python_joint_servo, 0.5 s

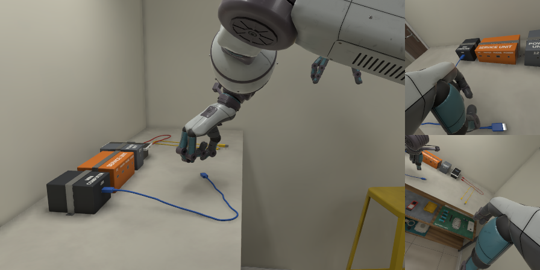R joints -7 68 93 126 95 -104 14, 382 -579 273, 0 0 -100, 100 0 0, 119, tips 21 -14 152, 30 130 154, 6 130 155. L joints 145 5 -112 93 82 -93 144, 757 -125 64, 11 -10 -99, -55 -83 2, 7, tips 24 -39 133, 26 -78 135, 9 -55 93. Torso joints 319. Base. Camera 487 717 337, 29 -93 -22, -96 -29 0
right.servo_j([-0.122, 1.183, 1.623, 2.194, 1.650, -1.812, 0.242])
right.gripper.move(0.119)
right.move_thumb(0.021, -0.014, 0.152)
right.move_index(0.030, 0.130, 0.154)
right.move_middle(0.006, 0.130, 0.155)
left.servo_j([2.538, 0.084, -1.963, 1.618, 1.433, -1.615, 2.513])
left.gripper.move(0.007)
left.move_thumb(0.024, -0.039, 0.133)
left.move_index(0.026, -0.078, 0.135)
left.move_middle(0.009, -0.055, 0.093)
torso.move(0.319)
base.move(0.000, 0.000, 0.000)

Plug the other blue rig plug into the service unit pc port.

right.servo_j([-0.122, 1.181, 1.623, 2.195, 1.650, -1.812, 0.242])
left.servo_j([2.504, 0.064, -1.974, 1.697, 1.307, -1.526, 2.479])
left.move_middle(0.009, -0.054, 0.092)
